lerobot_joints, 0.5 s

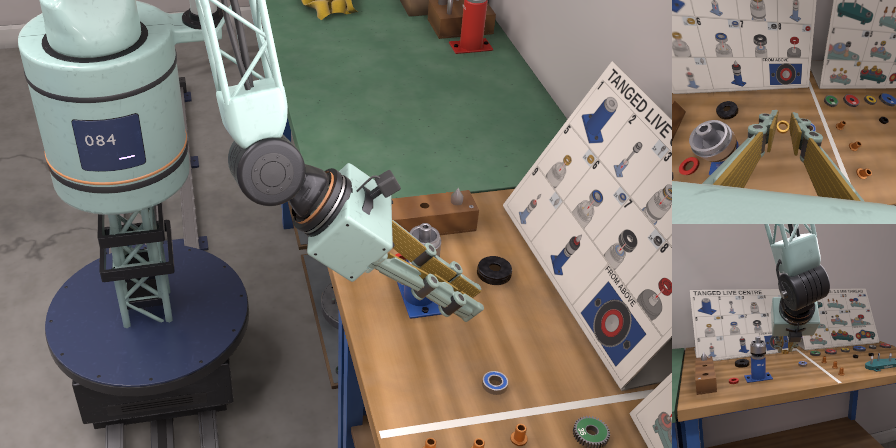R joints -19 49 110 103 42 27, 777 495 96, 17 75 -64, 97 -22 0, 24. Torso joints 159. Camera 1600 153 940, -76 15 -63, 19 98 0
{"j1.pos": -19.3, "j2.pos": 48.6, "j3.pos": 110.3, "j4.pos": 103.5, "j5.pos": 42.1, "j6.pos": 26.9, "grip.pos": 14, "t1.pos": 159.3}

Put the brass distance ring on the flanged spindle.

{"j1.pos": -21.3, "j2.pos": 37.9, "j3.pos": 122.4, "j4.pos": 114.8, "j5.pos": 39.6, "j6.pos": 23.5, "grip.pos": 8, "t1.pos": 159.2}
